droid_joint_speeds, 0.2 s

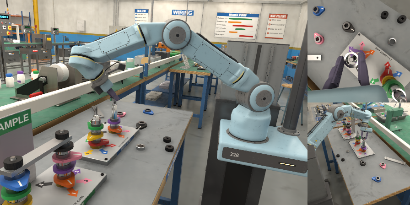R joints 63 54 -6 62 -57 126 -71, 237 -520 168, -49 42 -76, 65 76 0, 32. Torso joints 495. Camera 1038 -144 404, -93 -26 -27, -28 96 6

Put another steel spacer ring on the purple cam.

[0.01, 0.07, 0.04, 0.07, 0.13, -0.22, 0.19, 0.69, 0.000]
